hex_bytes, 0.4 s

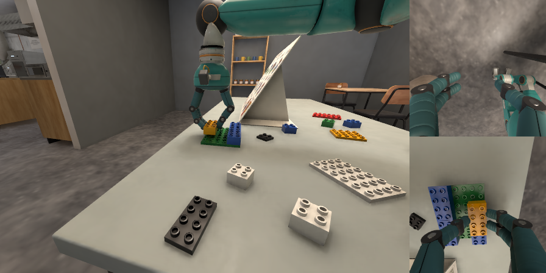R 18 111 408, 1 100 1, -98 1 22, 25, tips 0 -21 145, 12 21 146, -12 21 146. L -457 -44 -34, 0 100 0, 91 0 42, 60, tips 0 39 145, 12 -38 147, -12 -38 147. Base. Camera 151, 0 35 94, 100 0 0

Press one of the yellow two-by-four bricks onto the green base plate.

7D880484B800800800EA4800800800800800800800800800800800800800800800855800800800800800800800800800800800800
